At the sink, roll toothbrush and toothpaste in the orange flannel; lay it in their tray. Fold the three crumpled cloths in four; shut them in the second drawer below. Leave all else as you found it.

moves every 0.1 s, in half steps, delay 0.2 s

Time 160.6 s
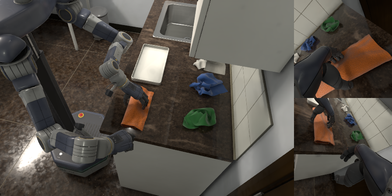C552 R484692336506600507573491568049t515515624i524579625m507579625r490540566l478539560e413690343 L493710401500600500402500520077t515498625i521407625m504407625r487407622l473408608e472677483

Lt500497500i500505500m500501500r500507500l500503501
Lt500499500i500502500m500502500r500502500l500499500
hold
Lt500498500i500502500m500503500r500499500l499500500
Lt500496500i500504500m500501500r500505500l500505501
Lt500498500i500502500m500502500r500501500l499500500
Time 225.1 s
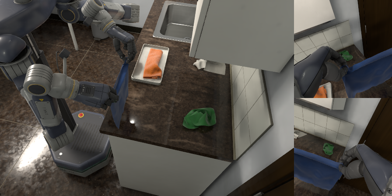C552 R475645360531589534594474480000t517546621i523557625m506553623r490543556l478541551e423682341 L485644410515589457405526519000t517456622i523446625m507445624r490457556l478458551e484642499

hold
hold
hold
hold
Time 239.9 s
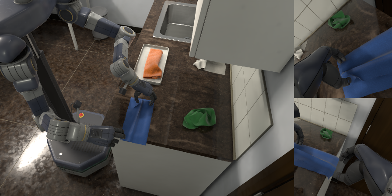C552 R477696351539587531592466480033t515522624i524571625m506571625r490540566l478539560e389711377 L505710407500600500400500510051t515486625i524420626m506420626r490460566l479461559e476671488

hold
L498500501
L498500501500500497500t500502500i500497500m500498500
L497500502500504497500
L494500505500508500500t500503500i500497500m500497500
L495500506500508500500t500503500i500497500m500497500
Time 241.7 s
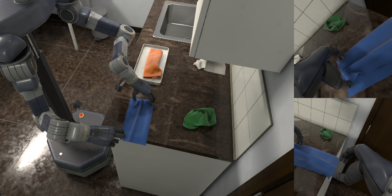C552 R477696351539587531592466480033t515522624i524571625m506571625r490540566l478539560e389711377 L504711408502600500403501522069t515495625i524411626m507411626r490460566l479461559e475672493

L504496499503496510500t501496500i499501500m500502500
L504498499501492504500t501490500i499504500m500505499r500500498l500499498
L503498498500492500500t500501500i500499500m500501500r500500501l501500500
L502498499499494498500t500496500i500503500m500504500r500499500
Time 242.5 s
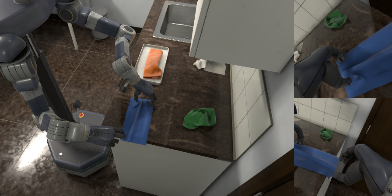C552 R477696351539587531592466480033t515522624i524571625m506571625r490540566l478539560e389711377 L505710407495600501401495515050t515484624i523418626m507420625r490459564l479461558e476670489

L497502502498500491500t500498500i500505500r500500497l501499498
L497502502498500494500t499502501m500503501r500500497l501499498
Li500502500m500503501r500500497l500500498
Lr500499499l500499499
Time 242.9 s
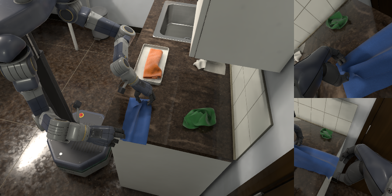C552 R477696351539587531592466480033t515522624i524571625m506571625r490540566l478539560e389711377 L505711407500600500401500515030t516473623i523427625m507428624r490459561l479460555e476671490

Li500502500
Lm500501500r499499502l500500502
Lt500501500r500500502
L497500502499502498500t500504500i501497500m500497500
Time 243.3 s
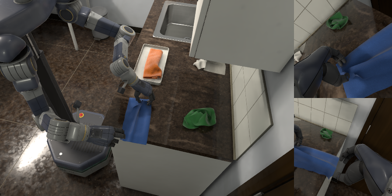C552 R477696351539587531592466480033t515522624i524571625m506571625r490540566l478539560e389711377 L505711407501600500401501515030t515474624i523429625m507431625r490459559l479459553e476671490

L495500504499506498500m500496500r500501503l500500502
L494500505500506500500t500513500i500488500m500487500r500502503l500500503
L494498505500506500500t500505500i500497500m500495500r500501503l500500502
L494498505500506500500t500511500i500491500m500490500r500500502l500500502
L496500505500506500500t500503500i500498500m500497500r500500502
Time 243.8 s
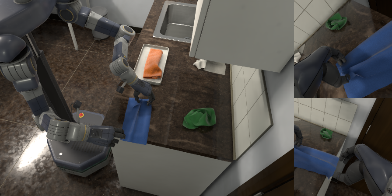C552 R477696351539587531592466480033t515522624i524571625m506571625r490540566l478539560e389711377 L504711408501600499402501518040t515480624i524425625m507426625r490460563l478460557e476672491

L496500505500506500500t500511500i500489500m500489500r500500502
L495498504500506500500l501501501
Lt500508500
hold
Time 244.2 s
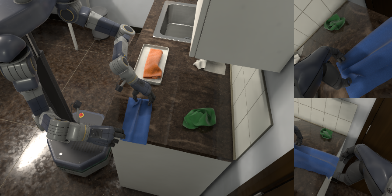C552 R477696351539587531592466480033t515522624i524571625m506571625r490540566l478539560e389711377 L504711408501600499402501522055t515488624i524418625m507418625r490460565l478460559e475672493

Lt500501500
hold
hold
L497490502
L497482502
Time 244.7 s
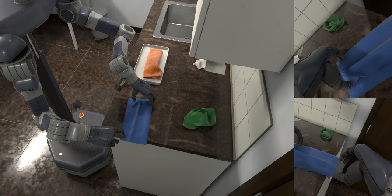C552 R477696351539587531592466480033t515522624i524571625m506571625r490540566l478539560e389711377 L503711408501600500403501524071t515496624i524411625m507410625r490460566l479461559e475672494

L498480501
L498482501t500497500i500503500m500503500e508486497
Lt500493500r500499499
L497496502t500495500i500504500m500503500r500499500
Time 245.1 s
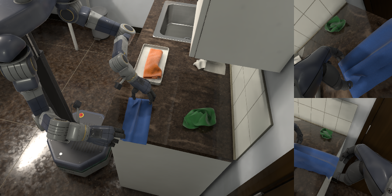C552 R477696351539587531592466480033t515522624i524571625m506571625r490540566l478539560e389711377 L503708408501600499403501524071t515496624i524411625m507410625r490460566l479461559e476671493

L497498502499502498500t500496500
L495498504t500492500i500505500m500505500r500500498l500500498
L492498503502504499500t500497500i500505500r499500500l500501500
L491498502502504499500t500496500i500505500m500505500l500500501
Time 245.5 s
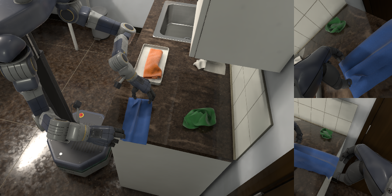C552 R477696351539587531592466480033t515522624i524571625m506571625r490540566l478539560e389711377 L503707409502600499403502525061t515490624i524415625m507414625r490459566l479461559e477670494

L491498502499504498500t500498500i500505500m500505500r500500501l500500501
L492498503499506498500i500501500m500501500
L491498502499506498500t500492500i500504500m500503500r500500498l500500499
L488498501499506498500t500496500i500505500m500505500r499500500l501500500
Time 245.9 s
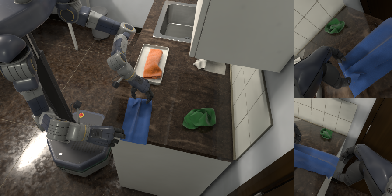C552 R477696351539587531592466480033t515522624i524571625m506571625r490540566l478539560e389711377 L501707409503600499404503528049t515485624i524421625m507420625r490460566l479461560e476670494

L488498504499506498500t500496500r500500501l500500501
L490498503499504498500t500497500i500505500m500505500r500500501l500500501
L490498503499504498500i500505500m500505500
L488500504500504500500t500497500m500505500
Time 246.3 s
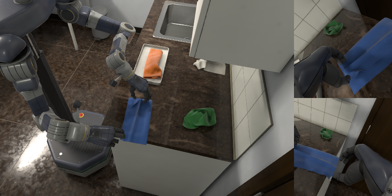C552 R477696351539587531592466480033t515522624i524571625m506571625r490540566l478539560e389711377 L499707409504600498405504532040t515480624i524426625m506425625r490460566l479461560e476671496

L488500504502504499500t500497500i500505500m500505500
L488498501t500493500i500505500m500505500
L490498503499502498500t500496500i500505500m500505500
L490500503t500496500i500504500m500505500
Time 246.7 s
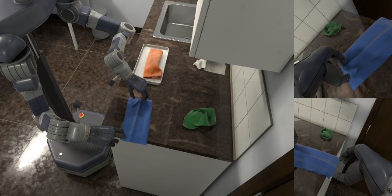C552 R477696351539587531592466480033t515522624i524571625m506571625r490540566l478539560e389711377 L497707409505600499406505535030t515476624i524432625m506431625r490460566l478461560e476671497

L490504503t500497500i500503500
L490506503t500497499r500500499l500500499
Lt500491498i499504499m500504499r500500497l500500498
L497502502t500499500i500501500m500501500r501500500l501500500
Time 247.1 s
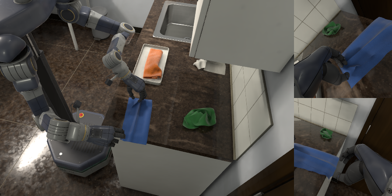C552 R477696351539587531592466480033t515522624i524571625m506571625r490540566l478539560e389711377 L496707410505600498407505535020t515472624i524436625m506436625r490460566l478461560e475672498

Lt500495499i500503499m500503499r500500499l501500499
Lt500503501i500499500m500499500r500500501l500500501
L498498501500502500500i500498500
L498502504500506500500m500498501r500500501l500500501
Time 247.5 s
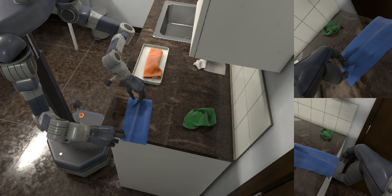C552 R477696351539587531592466480033t515522624i524571625m506571625r490540566l478539560e389711377 L495708410505600498407505535012t515466623i523440625m506439625r490460565l479461559e475673498

L499504506500512500500
L498508507500514500500e500496520
L496508505500512500500
L498508504
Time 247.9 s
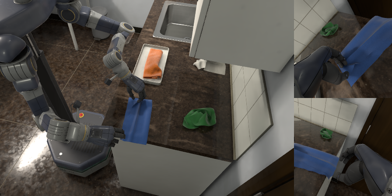C552 R477696351539587531592466480033t515522624i524571625m506571625r490540566l478539560e389711377 L495709410505600498409505541017t515469624i523437625m506437625r490460566l479461560e474673500

L498508501
hold
hold
Lt500499501i500502501m500502500
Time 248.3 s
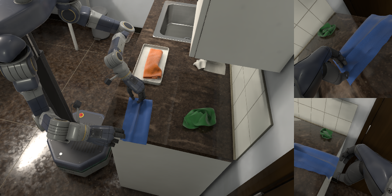C552 R477696351539587531592466480033t515522624i524571625m506571625r490540566l478539560e389711377 L495711411505600498411505545017t515469624i523437625m506437625r490460566l479461560e474673502

L497500502t500496499i500501500m500503499l500500499
Lt501489497i499504499m500506498r500500497l500500498
Lt501487496i499506498m500507498l501500497
L497498502r500500497
Lt500494498m499503499r500500497l501499497
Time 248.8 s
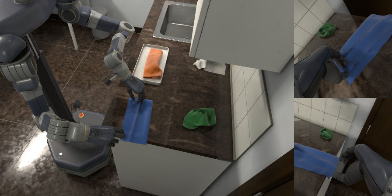C552 R477696351539587531592466480033t515522624i524571625m506571625r490540566l478539560e389711377 L495711411505600498411505545010t516465623i523439625m506440624r490460565l478461559e474673502

Lt499509504i501497502m500495502r500500503l500500503
Lt499509504i501498502m500496502
L497498502t499505502i501498501m500500501l500500503
Lt500501501m500499501l500500501
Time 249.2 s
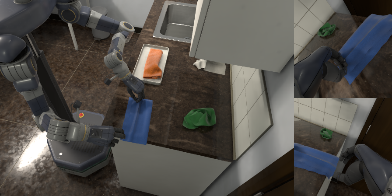C552 R477696351539587531592466480033t515522624i524571625m506571625r490540566l478539560e389711377 L495711411505600498411505545000t516457621i523443624m506445624r490460562l479461556e474673502

L495500504t500495499i500503499m500501499
Lt500501500i500502500m500500501
Lt500501500m500501500
Lt500501500i500501500m500502500
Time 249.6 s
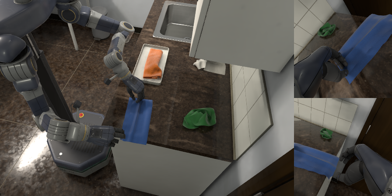C552 R477696351539587531592466480033t515522624i524571625m506571625r490540566l478539560e389711377 L494711411505600498411505545006t515462624i524441625m506442625r490460566l479461560e474673502

Lt500495499l500500499
L497498502t501490497i499504499m500504498r500500497l500500498
Lt501486495i499506498m500505497l501500497
Lt501490497r500500497
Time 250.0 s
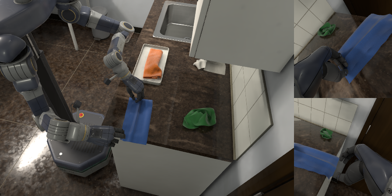C552 R477696351539587531592466480033t515522624i524571625m506571625r490540566l478539560e389711377 L494711411505600498411505545001t515460624i524444625m506444625r490460566l479461559e474673502

Lt499503503i501502501m500501502r500500502l500500502
Lt499503503i500502501m500501502
L496500501t499500501i500504500m500503501
Lt500496500i500506499m500505500
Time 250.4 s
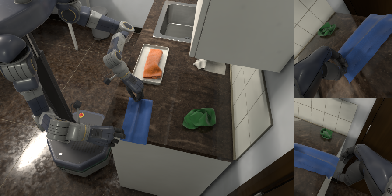C552 R477696351539587531592466480033t515522624i524571625m506571625r490540566l478539560e389711377 L494711411505600498411505545000t515456624i524446626m506447625r490460564l479461558e474674503

Li500506499m500505500
Lt500497499i499502499m500502499
Lt500492497i498504498m499505497r500500499l500500499
Lt501485495i497507497m499507496r500500497l501500497
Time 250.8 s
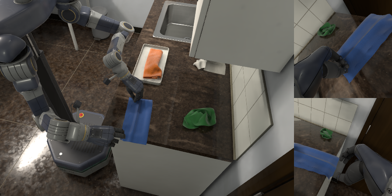C552 R477696351539587531592466480033t515522624i524571625m506571625r490540566l478539560e389711377 L493711411505600498411505545000t515458625i525449626m507449627r490460566l478461560e474674502

Lt502482494i498507497m499508496
Lr500500497l501499497
Lr500500497l501499497
hold
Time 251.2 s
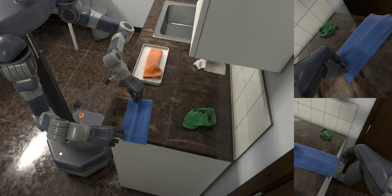C552 R477696351539587531592466480033t515522624i524571625m506571625r490540566l478539560e389711377 L493711411505600498411505545000t514457625i523453625m506450625r490460563l479461557e474674502

Lr500500497l500500498
L498496501l500500498
L500486500500490500500r500499497l500500498
L502476499500480503500i498505498
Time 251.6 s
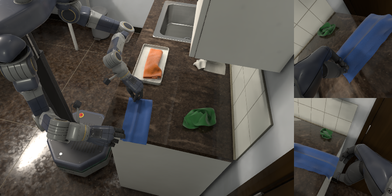C552 R477696351539587531592466480033t515522624i524571625m506571625r490540566l478539560e389711377 L494711411505600498411505545000t514457625i524453625m506450625r491460560l479460554e474674502

L504474499500478503500t502488496i499502499m500504497r499500501l500500501
L509478498501480502500t501498498i500496500m500498499r499501504l500501504
L527486492t501504499i501492501m500494500r500500508l500501503
L547494486500496500500t501505499i500496499m500495500r500500506l500501505e509482486
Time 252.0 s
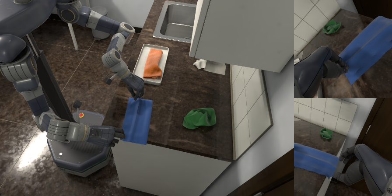C552 R477696351539587531592466480033t515522624i524571625m506571625r490540566l478539560e389711377 L495706411503600498405504532000t514457625i523452625m506450625r490460559l479460553e475673498

L555500486i500495500e510482490
L551500488i500495499r500500502l500499503
L532504493r500500501l500500501
L513508497
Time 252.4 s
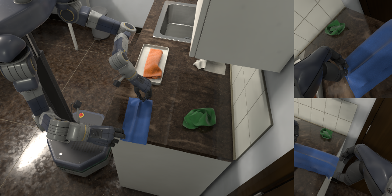C552 R477696351539587531592466480033t515522624i524571625m506571625r490540566l478539560e389711377 L505706408503600499404503529001t515462624i523447625m506445625r490460565l478461559e477669495

L506514501
L503518500
L501518502
L500514503
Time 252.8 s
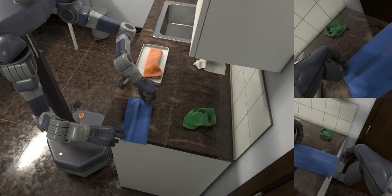C552 R477696351539587531592466480033t515522624i524571625m506571625r490540566l478539560e389711377 L508707407503600499404503529003t515462624i523444625m506444625r490460566l478461559e477669494

hold
L494500502
L490498503
L488500504
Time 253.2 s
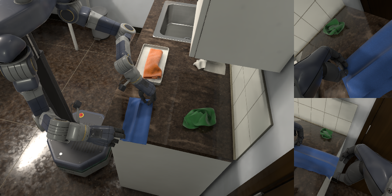C552 R477696351539587531592466480033t515522624i524571625m506571625r490540566l478539560e389711377 L509711407503600499404503529003t515462624i523444625m506444625r490460566l478461559e476671494

L486500505
L484498505
L482498506
L479500506
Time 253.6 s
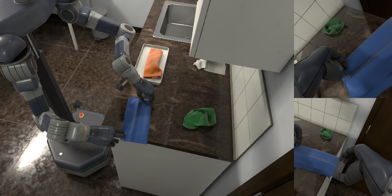C552 R477696351539587531592466480033t515522624i524571625m506571625r490540566l478539560e389711377 L507711408503600499404503529003t515462624i523444625m506444625r490460566l478461559e476672495

L479500506e500498503
L478498507
L478498507
L478500507
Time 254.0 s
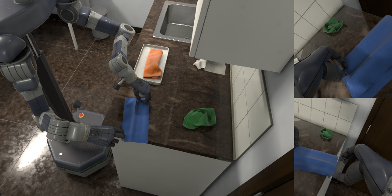C552 R477696351539587531592466480033t515522624i524571625m506571625r490540566l478539560e389711377 L502711409503600499404504529003t515462624i523444625m506444625r490460566l478461559e475672495

L479498506
L480498507
L480500507
L482500506
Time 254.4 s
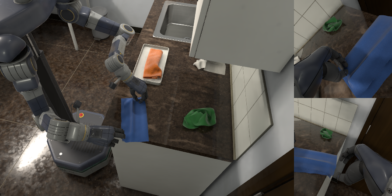C552 R477696351539587531592466480033t515522624i524571625m506571625r490540566l478539560e389711377 L498710410503600499404504529003t515462624i523444625m506444625r490460566l478461559e475673496

L485500504
L488498504t500501500i500499500m500498500
L489490506
L489482506t500503500i500497500m500497500
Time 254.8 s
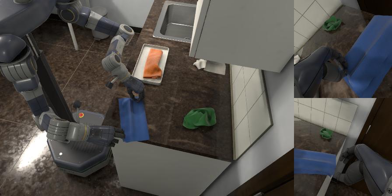C552 R477696351539587531592466480033t515522624i524571625m506571625r490540566l478539560e389711377 L494711411503600499404503529003t515462624i523444625m506444625r490460566l478461559e474675497

L492472506e509484498
L494464505t500503500i500497500m500497500
L494466505
L494474502
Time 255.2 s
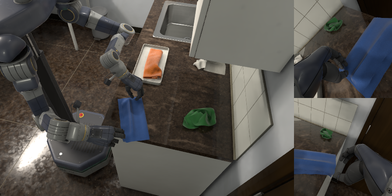C552 R477696351539587531592466480033t515522624i524571625m506571625r490540566l478539560e389711377 L493706412503600499404504529009t515465624i523441625m506441625r490460566l478461559e475673497

L497486502
hold
hold
hold
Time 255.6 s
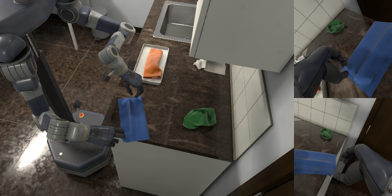C552 R477696351539587531592466480033t515522624i524571625m506571625r490540566l478539560e389711377 L492702412503600499404503529012t515466624i523440625m506439625r490460566l478461559e476671496

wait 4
R499500498499494496500i500501500 L496492511500502497500t500503500i500498500m500498500
R502502496497486492500t500499500m500501500 L490482520498506494500t500505500i500495500m500496500
R502504493494482489500 L486476531497510492500
R503504490492478486500 L484474538496512491500t500504500i500496500m500496500
R504504489492476483500 L483472541497514490500t500503500i500497500m500497500e494492552
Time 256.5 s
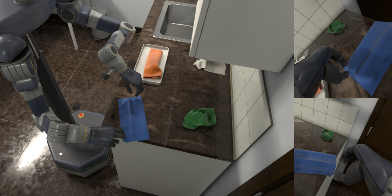C552 R477696351539586532592464484034t515522624i524571625m506571625r490540566l478539560e389711376 L492701413505600499405505530014t515468624i523439625m506438625r490460566l478461559e476671499

R504506489492472483500i500501500 L483472543497514490500t500504500i500496500m500496500e491490554
R506508488491470482500 L483476543496512491500m500497500e485498557
R506508488491470482500t500499500m500501500 L484482542497512492500t500503500i500497500m500497500e480502556
R507510490492472483500 L486488541498510494500e477502555
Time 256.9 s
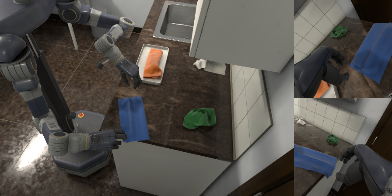C552 R479698348543583535588453505035t515522624i524572625m506572625r490540566l478539560e390710373 L488694422513599494409514540025t515473624i523433625m506433625r490460566l478461559e474670510

R508510491492472483500i500501500 L488494540496510495500t500502500e471504557
R508508494493472485500 L488496540496510495500m500499500e466506561
R508508494495474486500 L487496543496510495500i500499500m500499500e460504563
R509510496497474487500 L487496545495510494500e450502566
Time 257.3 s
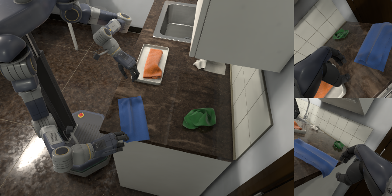C552 R481700346545579540577442527037t514521624i524573625m506573625r490540566l478539560e393708366 L486691431517598490414520547031t514476624i523430625m506430625r490460566l478461559e469671523

R510512500500476487500t501499500 L488496547497510492500t501501500m500499500e444498568
R510512500502476489500 L488496547498508494500
R510514500503474488500 L487496545496508495500t500502500i500499500m500499500
R513516500505474486500 L488496544496510495500
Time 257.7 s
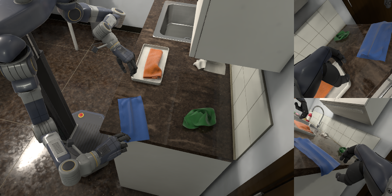C552 R483702345545576548564436542037t515521624i524573625m506573625r490540566l478539560e396705359 L483690441521597486419525553033t515477624i523429625m506429625r490460566l478461559e458671537

R514518502506474488500m500501500 L490498543498510497500i500499500m500499500
R514518502506474488500 L489498541498508497500m500499500
R514516502506476488500 L489498538496506495500t500501500i500499500m500499500
R512516503507478490500 L491498537498506497500m500499500
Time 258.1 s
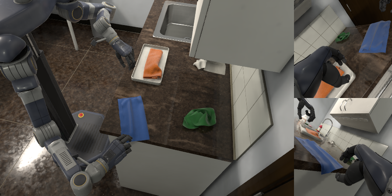C552 R486706345541569559548428551038t515520624i524573625m506573625r490540566l478539560e403700352 L481690450523596482424529558035t515479624i524428625m506428625r490460566l478461559e442669551

R511516504507478490500t500499500i500501500 L491498534498506497500t500501500i500498500m500499500
R510514503507480490500 L492498529498506497500
R508510501507484492500 L494498525497506500500t500501500m500499500
R507510502506488495500 L496498521
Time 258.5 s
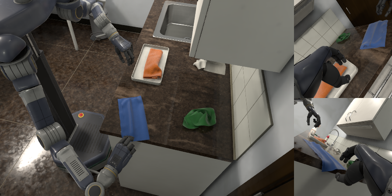C552 R489709346535562570531422554039t515520624i524574625m506574625r490540566l478539560e412693346 L480689458526594479428533561037t515479624i524427625m506427625r490460566l478461559e425664560

R505506504503492498500 L497500515499502498500
R501502502500496497500
L497500502
hold
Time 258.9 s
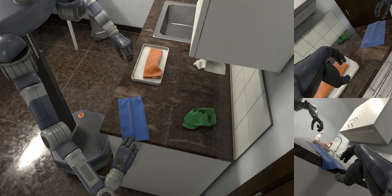C552 R491711347531557576523418553040t515519624i524574625m506574625r490540566l478539560e420686343 L479689462525594477429534562039t515480624i524426625m506426625r490460566l478461559e417658563

hold
R501504512
R503510520 L498498501
R507510525
